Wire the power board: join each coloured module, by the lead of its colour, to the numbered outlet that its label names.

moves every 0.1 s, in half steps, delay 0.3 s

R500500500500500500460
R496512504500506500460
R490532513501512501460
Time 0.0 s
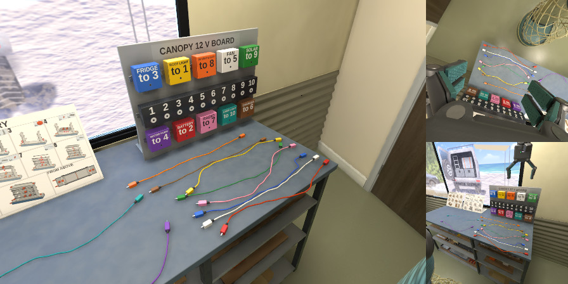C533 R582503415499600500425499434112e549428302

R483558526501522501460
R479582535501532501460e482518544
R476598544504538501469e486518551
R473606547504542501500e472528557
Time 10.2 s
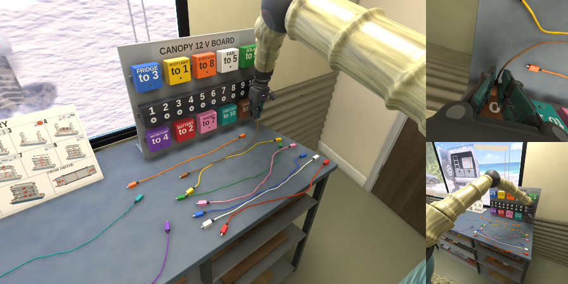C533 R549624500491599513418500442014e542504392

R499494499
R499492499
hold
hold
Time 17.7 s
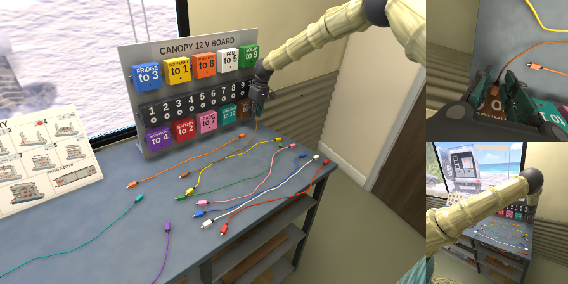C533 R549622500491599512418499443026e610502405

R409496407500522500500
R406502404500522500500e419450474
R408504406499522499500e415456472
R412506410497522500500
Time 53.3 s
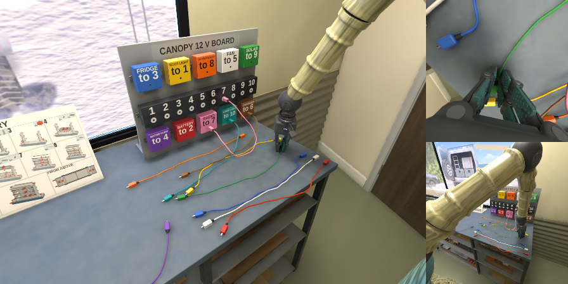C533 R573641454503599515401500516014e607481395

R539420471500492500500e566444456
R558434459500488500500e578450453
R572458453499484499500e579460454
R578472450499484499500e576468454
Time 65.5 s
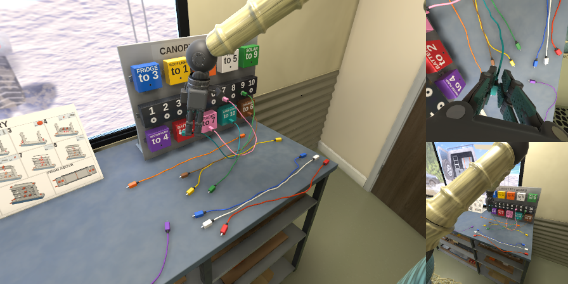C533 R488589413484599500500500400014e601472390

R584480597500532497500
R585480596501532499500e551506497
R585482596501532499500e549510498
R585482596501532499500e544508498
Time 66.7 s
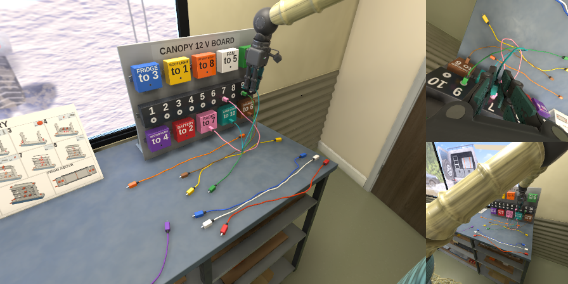C533 R542576475488599510433499425014e630478390

R536570558501516499500
R517576537503510500500
R504564521503504500500
R499538507
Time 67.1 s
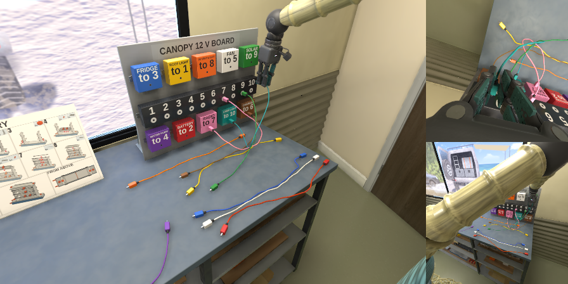C533 R556583493490599511420499439014e628486395

hold
R497500497
hold
hold
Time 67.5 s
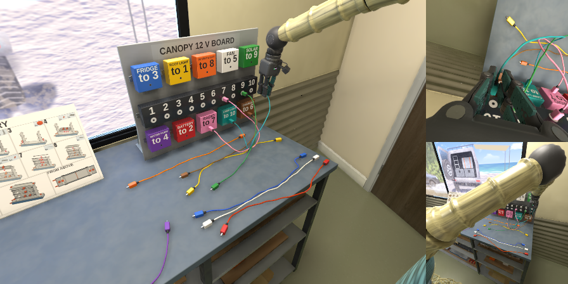C533 R557595497491599513418500442014e625490398

hold
hold
hold
hold
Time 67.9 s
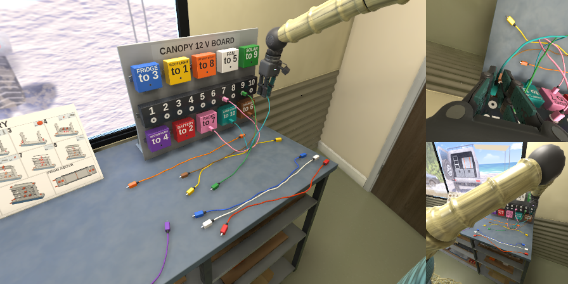C533 R557595497491599513419500442014e625490398

R486498506e492508506
R475498511
R470498516
R473498516
R480498514504500501500
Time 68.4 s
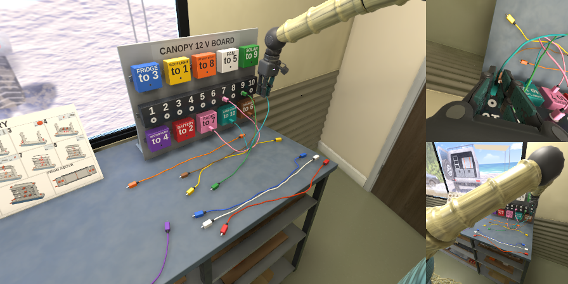C533 R554595498491599513419500442014e623492399

R486498514
R489498517503500503500
R485500521
R482500524506502503500
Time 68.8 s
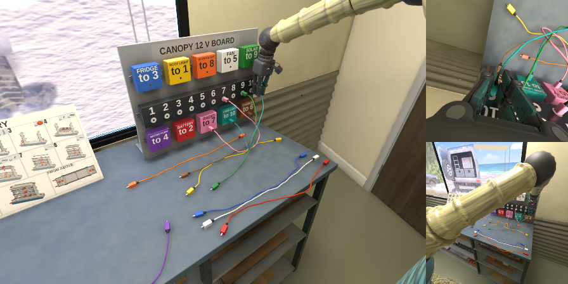C533 R551595501491599513419500442014e618493401

R478502528
R478502528507500504500
hold
hold
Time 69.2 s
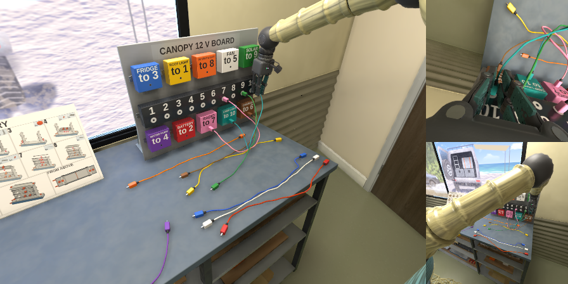C533 R550595503491599513418500442014e616495402

R490500510504500501500
R499498499501500501500
R500498494501500501500
R500498494
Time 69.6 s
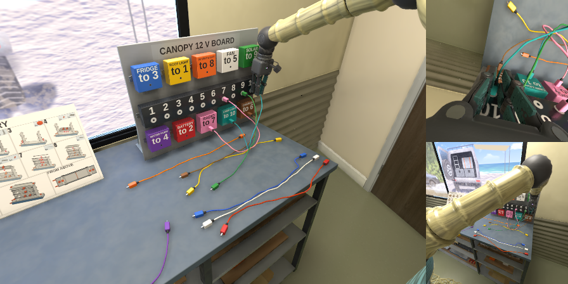C533 R550594503491599512419500442014e615495402

hold
R499498496
R499498496500500500512
R501498496
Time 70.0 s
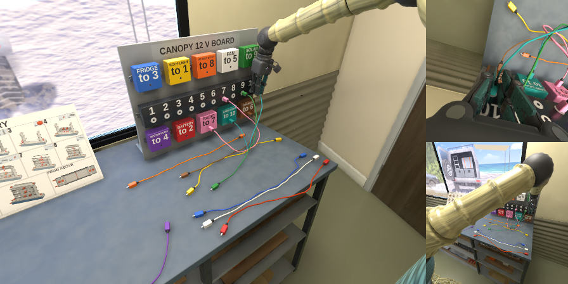C533 R550595503491599513419500442014e616493401

hold
R500498497
hold
R496498499
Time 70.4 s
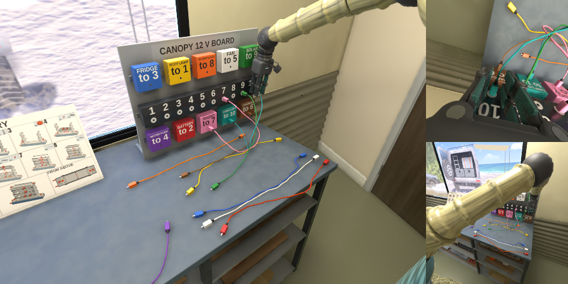C533 R550594502491599513419500442026e617493401

R496498499
hold
hold
R506476489e518490493
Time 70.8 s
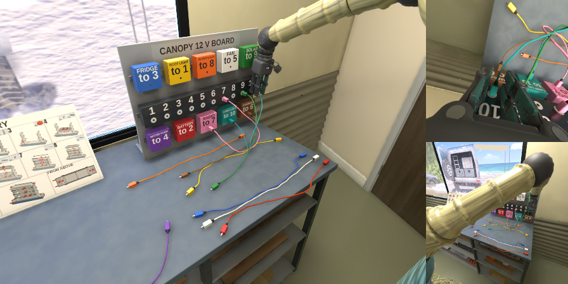C533 R550595502491599513419500442026e617493401

R514452477e537476483
R529434453e556456469
R543430430499498501500
R543438411499492501500
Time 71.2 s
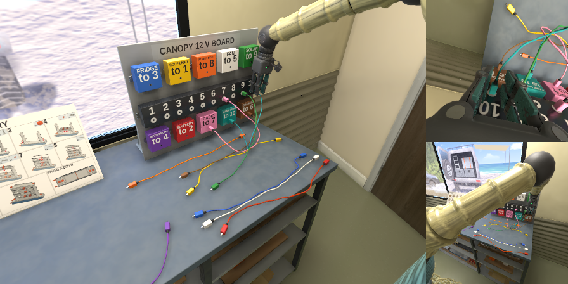C533 R551590500491599513419500442026e621491399

R538452399499488499500
R514476387499476499500e579466451
R488500378499462499500e568486463
R463526384499454499500e541500481
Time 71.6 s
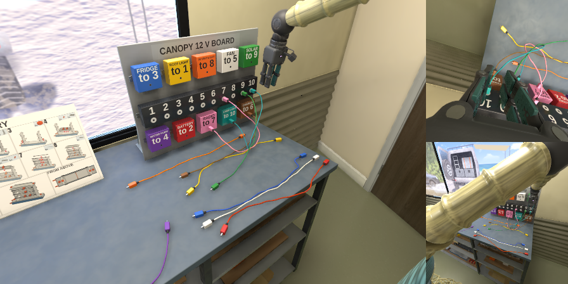C533 R560577483490599513421500438026e638479388

R444544394499448499500e514510500
R432556404499446499500e494518514
R426562410499446499500e480522523
R425564414499446499500e469524528
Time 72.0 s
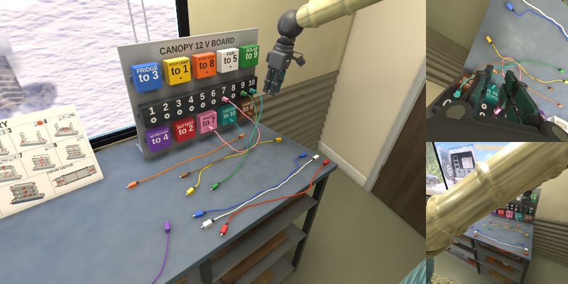C533 R554581459487599510445501417026e648478383

R422562414497446500500e461522531
R422564414499446501500e455522531
R423564416499446501500e448524533
R423564416500446500500e442526533
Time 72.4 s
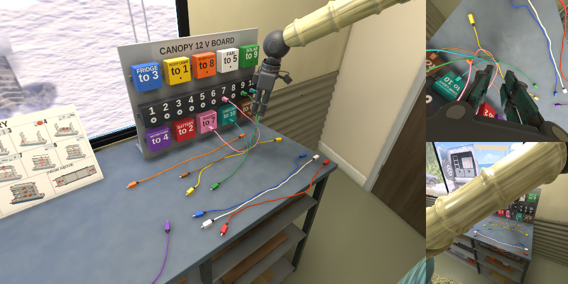C533 R539595440485599503482500402026e642482388

R423564416500444500500
R425564414499446501500
R426566416499446501500
R430568423500446503500e421534529
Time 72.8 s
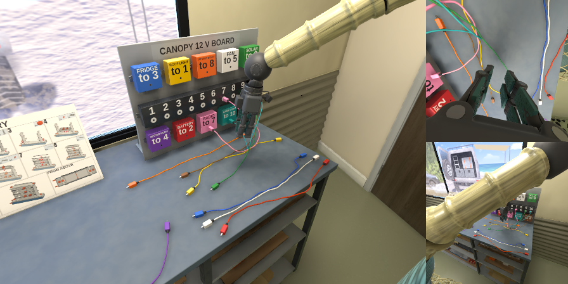C533 R523608422486599497522500402026e628486395

R435568430500448503500e424542529
R452564447500456500500e436542524
R469558463500466500500
R484538479499480501500
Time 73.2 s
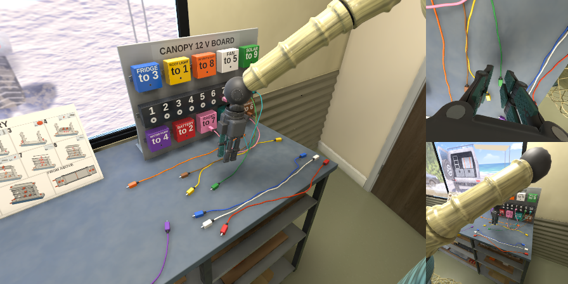C533 R508623406488599491558500418026e611492401

hold
R499500499501498501500
hold
hold
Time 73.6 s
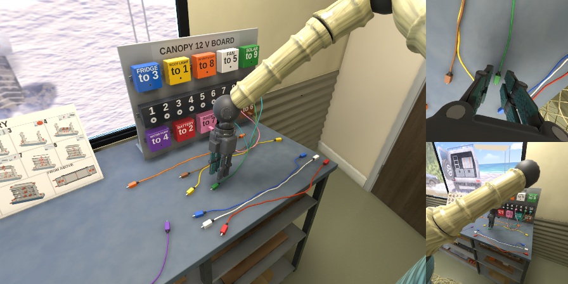C533 R504631401489599489570500429026e604497404

hold
R500500500
hold
R499502499
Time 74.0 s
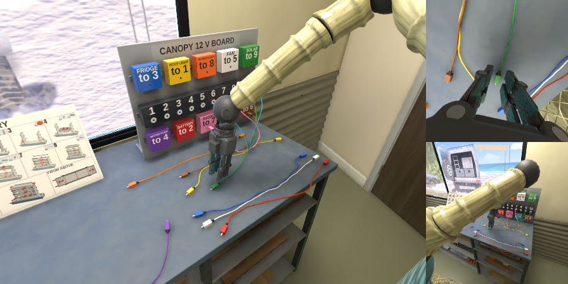C533 R504631401489599489571500429026e603497403

R501514496500498500500
R504530493500494500500
R504538493
R501536496
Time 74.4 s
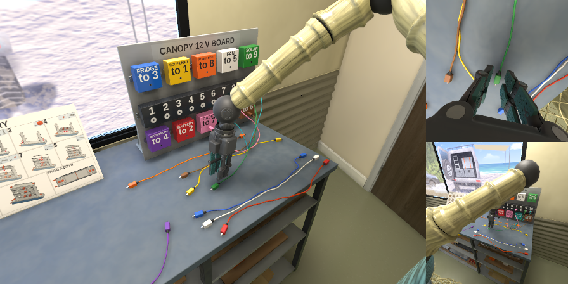C533 R504632400489599489571500430026e603498404

R500530497
R500524497
R500514500
R500504500
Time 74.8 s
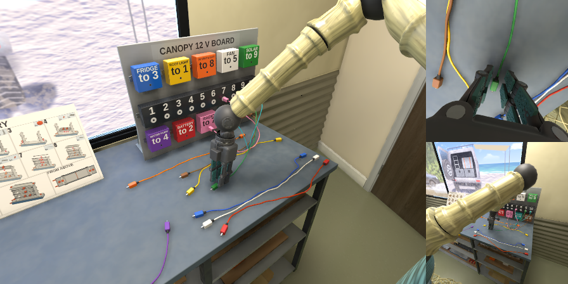C533 R505640400489599489572500431026e600501405

R500504500500498500474
hold
hold
hold
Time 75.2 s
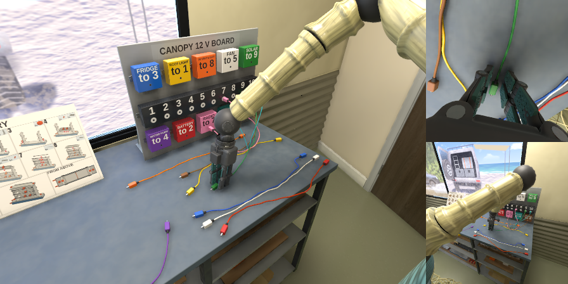C533 R505641399490599489573500431026e599502405

hold
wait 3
R499478499e516496499
R499450501500502500500
R506416508500506500500
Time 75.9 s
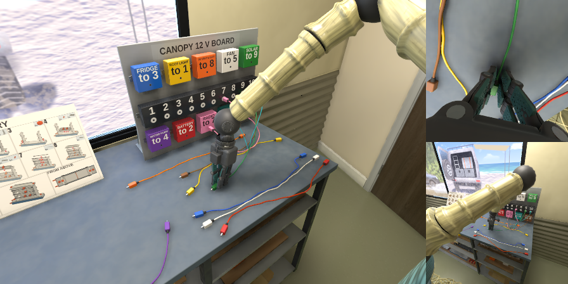C533 R505641400490599489573500431014e599502405

R511396517500510500500e559456480
R521388532500518500500e573458477
R533392549499526499500e578462476
R543404568497536500500
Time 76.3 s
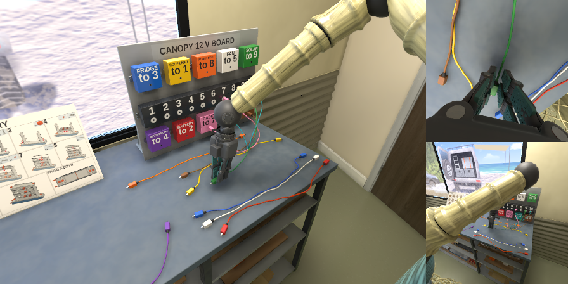C533 R506629401489599489571500429014e608495402

R549418579499544499500
R554430587500548500500
R557436593500550500500e561486478
R560440596499550499500e554490480
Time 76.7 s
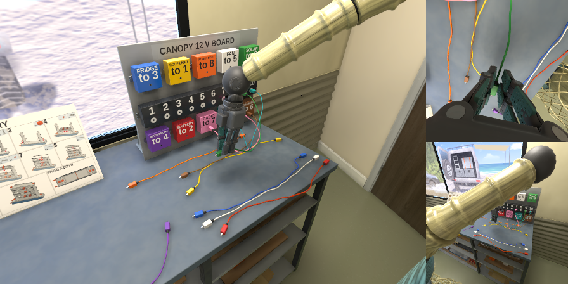C533 R513607413486599491553500415014e624488397

R560440596500550497500e542486480
R559440594501552499500e535484479
R560440593501552499500e528482480
R560440593501552499500e520482483
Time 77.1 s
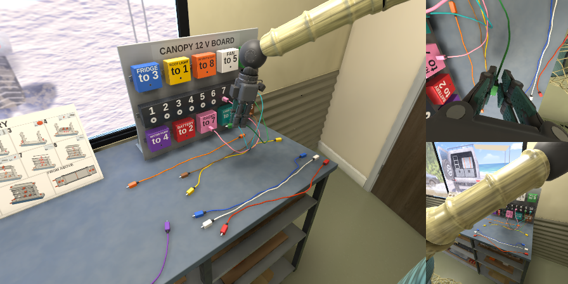C533 R525593433484599496519499402014e636485392

R560440596501552499500e511482486
R560440596501552499500e504482487
R559440594501550499500e496482490
R556440594501550499500e486482494
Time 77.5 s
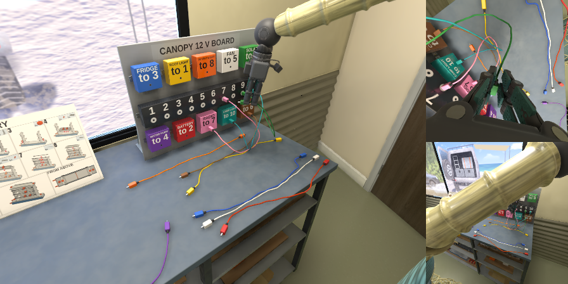C533 R538580454484599503481500402014e642482389

R550444594501552499500e475484500
R542452595501552499500
R529462590501548499500
R509476576501540499500
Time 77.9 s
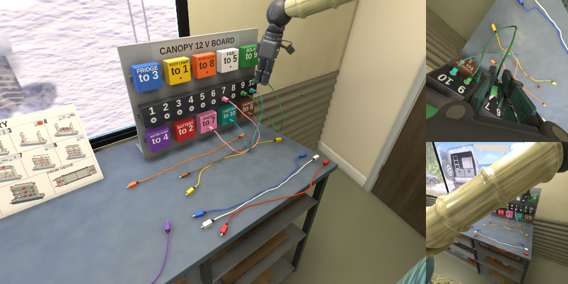C533 R551567474486599508446499416014e640479387

R493490558501532499500
R490498533501518499500
hold
R500498500
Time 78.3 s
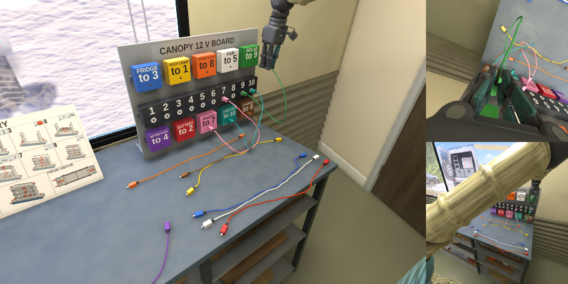C533 R555561492490599511422499438014e629478390

hold
hold
hold
hold
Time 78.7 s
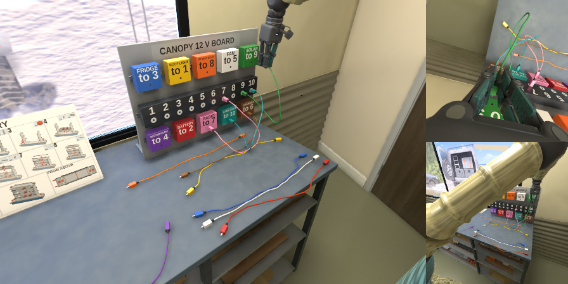C533 R555560495491599513419500442014e627478391

hold
R487500504
R475500511500502500500
R469502514
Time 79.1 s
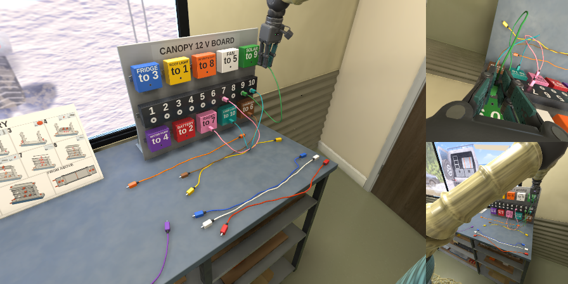C533 R554561495491599512419500442014e627478391

R473500516503500500500e479512510
R483498514
R489500514503500503500
R487500516503500503500
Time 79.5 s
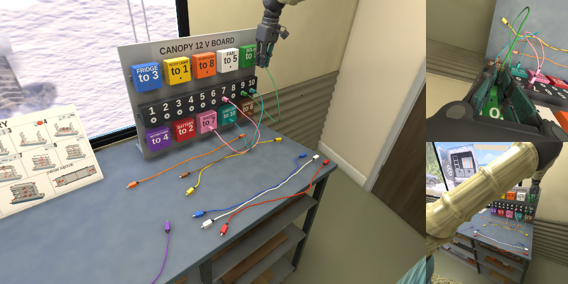C533 R549561498491599512418500442014e621480393

R483500520506500503500
R480502526
R480502528
R478502528507502504500
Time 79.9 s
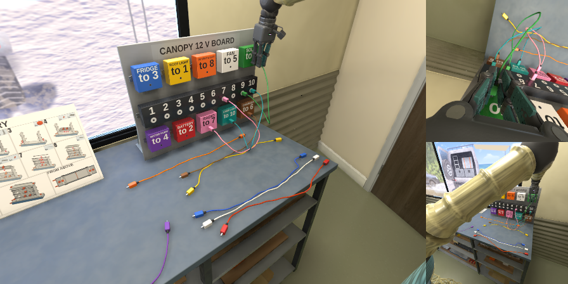C533 R548561500491599513419500442014e619482395

hold
R482504521
hold
hold
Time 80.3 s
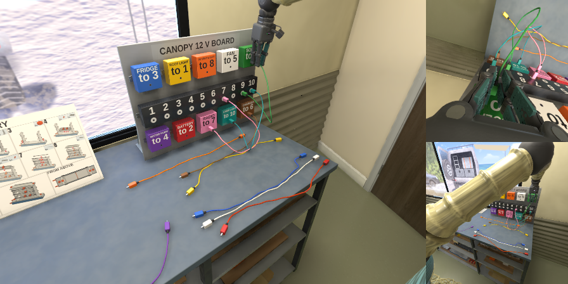C533 R547561501491599512419500442014e616483395

hold
R483504520507500504500
R490502510504500504500
R500500497501500501500
R501498496500500500500
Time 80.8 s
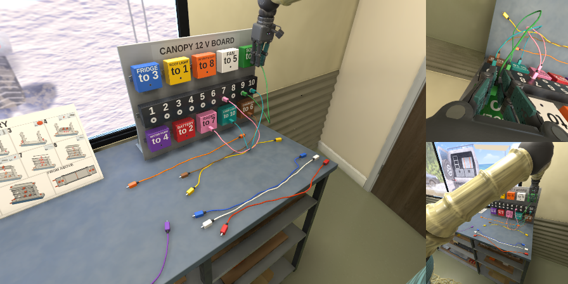C533 R547561501491599512419500442014e616483395

hold
R499498496
hold
R501500496500500500512
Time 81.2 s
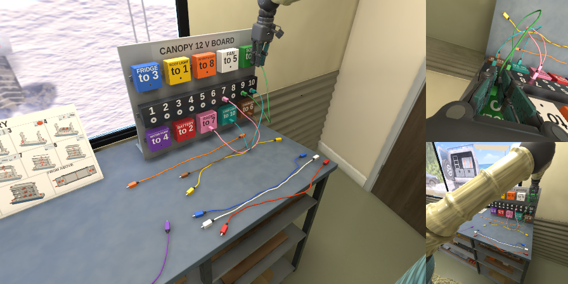C533 R547561501492599512419500442014e617481395

hold
R501498496
R497498497
hold
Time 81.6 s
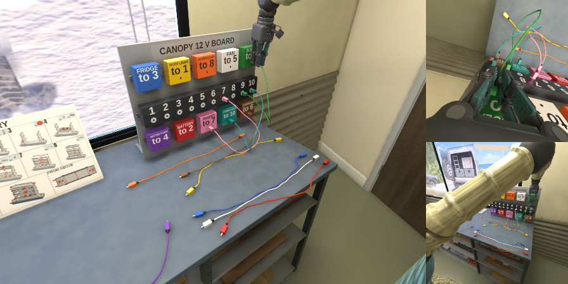C533 R547561501492599512419500442019e618481395

R494498497
hold
hold
hold
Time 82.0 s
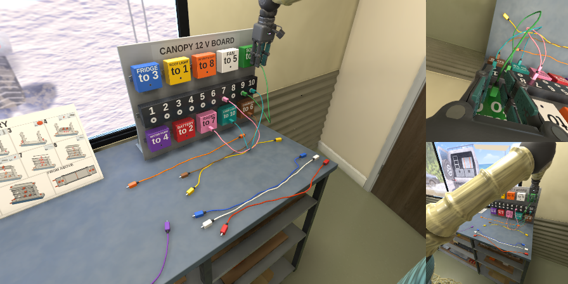C533 R548561501492599512418500442026e618481394

R504478490500492500500
R513458476500484500500
R529448448500474500500e569476473
R538458422500466500500e597480464
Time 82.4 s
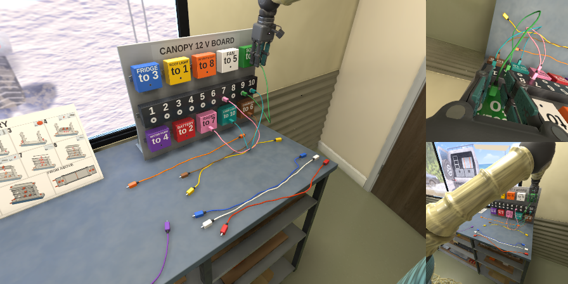C533 R548561500492599512419500442026e618481394

R511492404500458500500
R473528397500454500500
R439550406499454499500
R422558414499458499500e499510507
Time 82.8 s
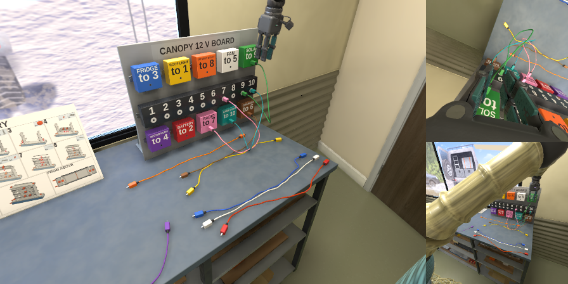C533 R554552488489599511433501426026e635476387

R415560421497460500500e482514516
R416562426499462501500e470514519
R415564430499464501500e461514520
R411564431500464500500e453514521
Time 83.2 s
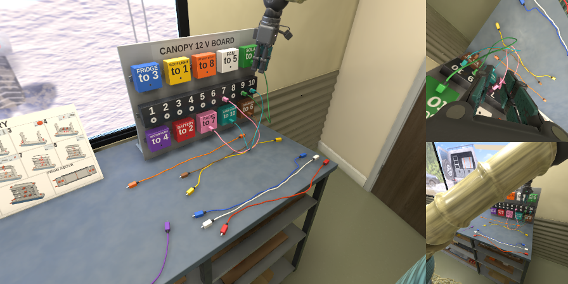C533 R541562469487599507460501408026e636477388

R409564430500464500500e448516524
R411564428499464501500
R412564430499464501500
R413564431499462501500
